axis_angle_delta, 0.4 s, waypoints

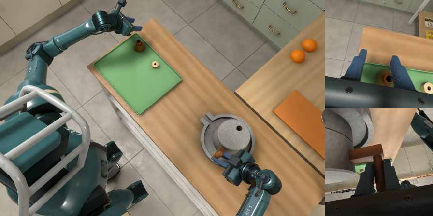R 482 -238 1023, -19 68 -70, -96 -26 0, 18. L 552 437 1004, 70 7 -71, 9 -100 -1, 44. Base. Camera 233 -226 1971, 19 26 -95, 82 -57 1

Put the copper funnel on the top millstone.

right gripper: 3.6
left position: 0.0 0.0 0.0; rotation: -0.77 -0.20 -0.60 0.6
base: -0.1 0.0 0.0
